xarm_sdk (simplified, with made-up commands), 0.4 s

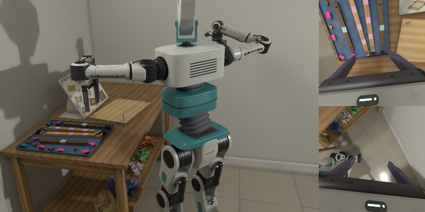R 310 -429 1076, 0 0 -100, 0 -100 0, 128. L 450 386 952, 0 0 -100, 70 -72 0, 128. Base. Camera -1196 971 1623, 78 -50 -38, -54 -84 -3
right.set_servo_cartesian([310.4, -428.7, 1076.5, -180.0, 0.0, 0.0])
right.set_gripper_position(850)
left.set_servo_cartesian([450.5, 386.0, 952.3, 180.0, -0.2, 44.1])
left.set_gripper_position(850)
base.move(0.0, 0.0, 0.0)

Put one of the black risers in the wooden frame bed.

right.set_servo_cartesian([310.1, -428.7, 1076.6, -180.0, 0.0, 0.0])
left.set_servo_cartesian([445.8, 380.8, 933.2, 180.1, -0.3, 48.2])
left.set_gripper_position(584)
